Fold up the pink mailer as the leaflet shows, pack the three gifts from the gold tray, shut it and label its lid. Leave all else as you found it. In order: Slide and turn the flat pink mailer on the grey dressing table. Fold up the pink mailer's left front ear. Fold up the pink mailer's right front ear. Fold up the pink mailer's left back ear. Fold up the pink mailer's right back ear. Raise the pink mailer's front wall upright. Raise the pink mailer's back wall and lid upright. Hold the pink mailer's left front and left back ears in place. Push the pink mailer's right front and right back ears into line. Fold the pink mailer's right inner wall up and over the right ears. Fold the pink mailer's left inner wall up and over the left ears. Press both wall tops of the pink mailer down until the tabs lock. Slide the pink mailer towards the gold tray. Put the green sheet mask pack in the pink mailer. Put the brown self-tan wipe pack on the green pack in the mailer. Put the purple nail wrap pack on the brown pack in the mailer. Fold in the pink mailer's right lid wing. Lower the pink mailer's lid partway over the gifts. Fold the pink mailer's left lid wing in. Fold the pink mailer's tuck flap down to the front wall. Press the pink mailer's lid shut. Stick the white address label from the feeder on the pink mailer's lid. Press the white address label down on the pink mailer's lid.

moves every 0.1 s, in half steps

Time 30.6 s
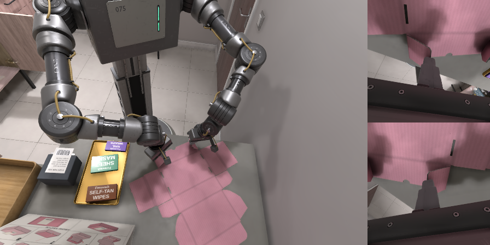C555 R495706347517598511432520430000e427619327 L530706366472595512408477468000e576612406

R506482400494504502500 L587486432494496492500
R519508380482512495500 L595510415479494483500
R517518378469518489500 L599522425464490471500e520494513
R509522391460522486500 L597526443457486464500e537502533
R505520403457524485500 L590520455454486463500e538514539
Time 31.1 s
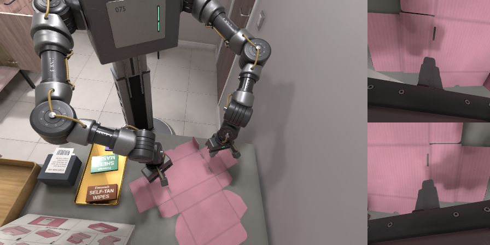C555 R497707317522597489424510435000e425617326 L555707348490599489407487465000e578609407

R504520404456526484500 L587520457452486464500e535520539
R504522401456526484500e489524505 L586522452452486464500e528526534
R501526408458524484500e496528508 L585524451455486465500e517534529
R501524422463520488500 L578522455459488467500e508538523
R501524451476512492500 L554524473470492477500
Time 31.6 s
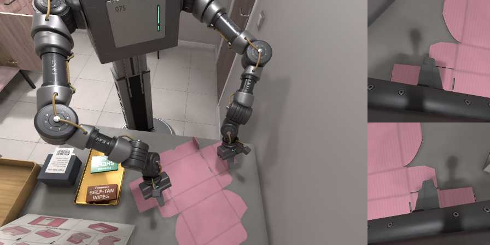C555 R498713293526583450413499451000e423623328 L577713335523585453410500457000e584616415

R502526477487506494500 L531526489481494486500
R500518493493504497500 L512518497490496492500
R499508498 L502510499
hold
hold
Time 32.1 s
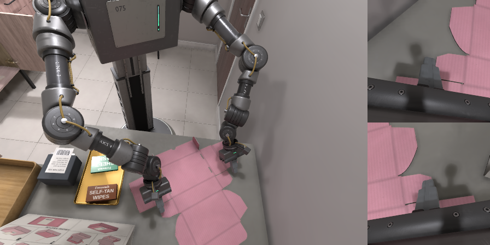C555 R498716290526579444411498454000e424627330 L581716334530579446411502454000e583621416

hold
hold
R499500503
R499498503
R499498503
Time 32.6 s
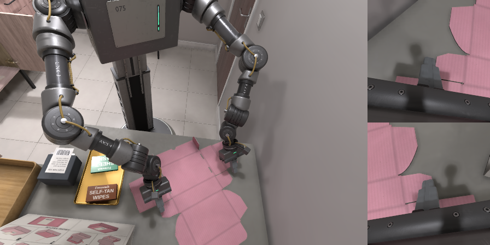C555 R498716290526579444411498454000e424627330 L581717334530579446411502454000e583621416

hold
hold
R501516502499498498500 L501512502498500501500
R502530503 L499524503
R501532502502498499500 L496528501
R503524501 L489518495
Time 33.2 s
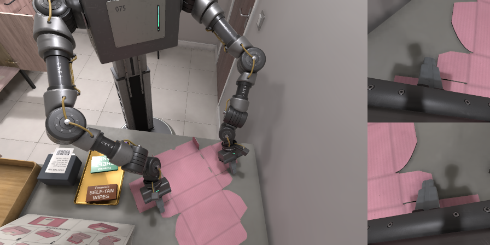C555 R498720291527578444411498454000e425630331 L581720334529579446411502454000e582624416

R500514500 L486510493
R500514500500500500500 L482504491
L489502491
L492498491501500502500
L492488491497500507500e506486498
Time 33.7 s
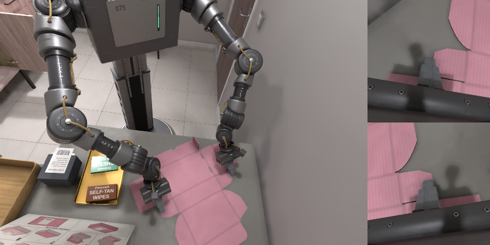C555 R498721291528578444411498454000e425630331 L579721334530579446411502454000e579625415

L489472491493500512500
L482458488494500513500
L475448483494502513500
L462446475494502513500
L447452468493502512500e501476490
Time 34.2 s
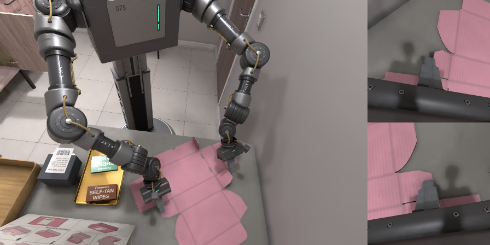C555 R498721291528578444411498454000e425630331 L575710331523579443412492453000e584619417

L433466460492502513500e486486478
L425484456494500513500
L420504452494500513500
L420524452493500512500
L436542461495500511500e451538473
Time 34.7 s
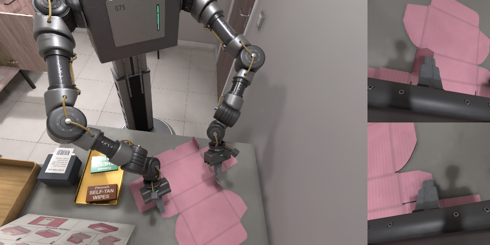C555 R498721291528578444411499454000e425630331 L555706321515577438413479454000e577621410

R500512500 L450556471495502511500e452540479
R500498500 L469562482
R496484498 L483556489498500504500
R477488487e477482487 L495534496
R458500477e470488487
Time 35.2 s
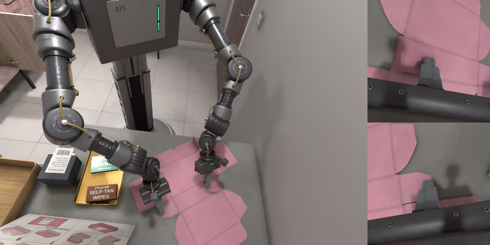C555 R496719290528579445412499453000e422628330 L548718317510576436415474455000e568629407

R511504509e509508506 L498504501500500500510
L497502499500500500505
hold
hold
hold
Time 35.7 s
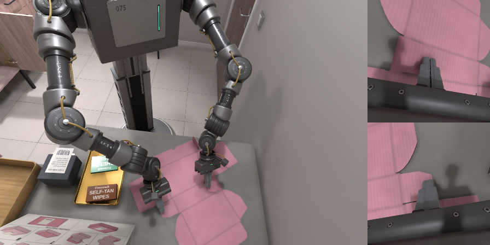C555 R498719291528579445412498453000e424629331 L548718317510576436415474455000e567629407

R475502488 L500504500
R457504478 L498508501
R471510486 L500508500
R499514498 L498508501502500499500
R516512506
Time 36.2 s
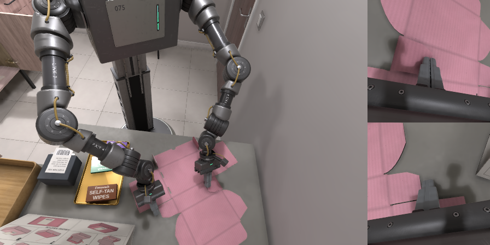C555 R492721288528579445412499453000e420630330 L548718317511576436414474455000e567630407

R519504507
R513502506
R509498503502500499500
R512488504504500495500
R513472506505500489500e485482488
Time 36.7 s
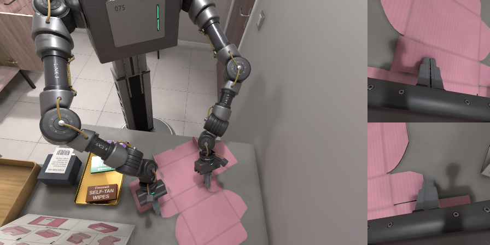C555 R494721289528579445411499454000e421630330 L548718317511576436414475455000e567630407

R521456510506498487500e483474485
R529448514507498488500e486472486
R542446520508498487500e496478491
R555452528508498487500e509484496
R568466534507498486500e528494503
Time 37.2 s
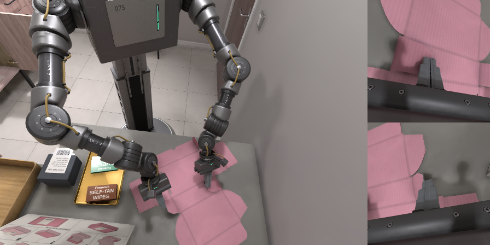C555 R499708292535579449412509454000e418624327 L548718317512576436414475455000e567630407

R577484540506500487500e541506511
R581504542507500488500e554518520
R580524541508500490500e558528526
R568544534506500491500e550536532
R552556528505498489500e541540533
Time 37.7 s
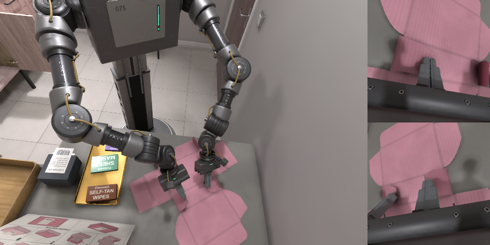C555 R519708302543577453413521455000e432629332 L548718317511576435414474455000e567630407

R531560518
R514548507502500496500 L501502502
R497500499500500500500 L508474504503500498500
R483444489498500504500 L518440509504500495500
R466418482496500508500e466446460 L534418518504500492500e549438508
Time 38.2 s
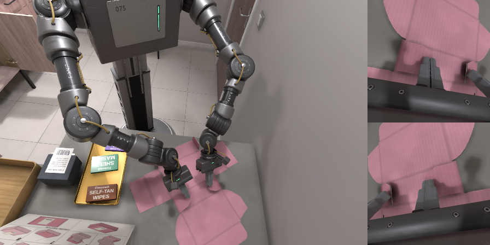C555 R524713304546576454414524455000e433631335 L550713318512576437414477455000e571626408

R456422481494496509540e463444462 L540424531506504491540e552434513
R474452508494478509540 L522446548513522491540
R498482540494460509540 L497470564521544491540
R513498559496448508540 L480486571523554492540
R517498561496446508539e494478492 L475490574525556491540e529452514
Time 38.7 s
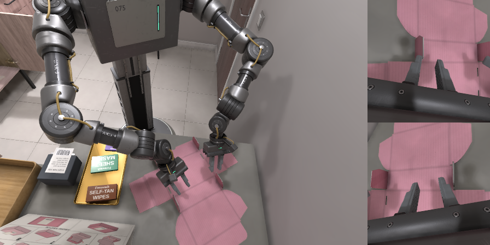C555 R519702309550578462427515433045e426622328 L553700331504583445403489477035e584611413

R515500559496446508500e503478493 L469494573526556492540e519454507
R517504558494446506500e509482496 L467498573526558492529e511458502
R521510553494448506500 L467500573526556492500e506462498
R529514551494448506500 L468500574526556492500e501462494
R532520548496448508500 L469500573526556492500
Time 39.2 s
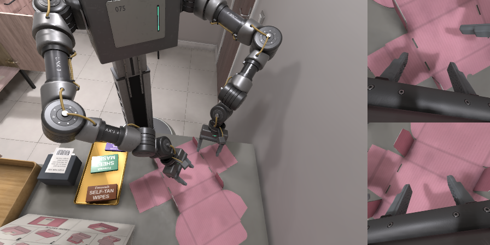C555 R525704324558580485467507406070e430618328 L545699351488594467403497526078e587600414

R535522546496448508500 L470498575525556491500
R538524542496448508500 L470500575523556492500
R538526542494448506500 L473502568524556493506
R536524543494448506500 L478516550524554493500e462488461
R535526542494448509500e574496542 L481532532523550492500e444500451
